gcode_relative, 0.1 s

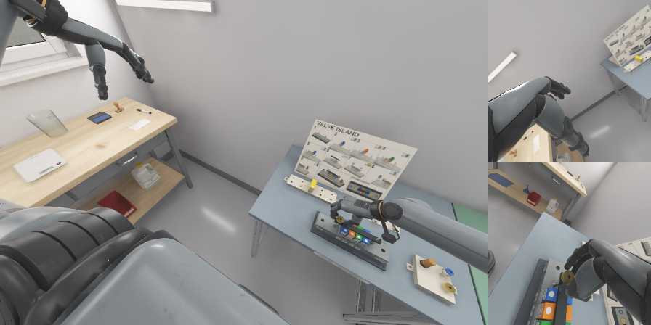R 540 -144 107, -1 1 -100, 30 95 0, 26, tips 15 23 124, 25 67 124, 6 64 124, -14 42 57. L 330 509 552, 0 0 -100, -100 0 0, 96, tips 17 13 122, 29 -106 123, 6 -107 125, -18 -107 121. Base. Camera 119 41 721, 58 35 -73, 51 -86 0

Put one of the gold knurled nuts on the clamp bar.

T1 G91 G1 X0.0 Y0.0 Z0.0 A0.0 B0.0 C0.0 S34.2
T1 M100 (ring) 0.0 -1.3 1.4
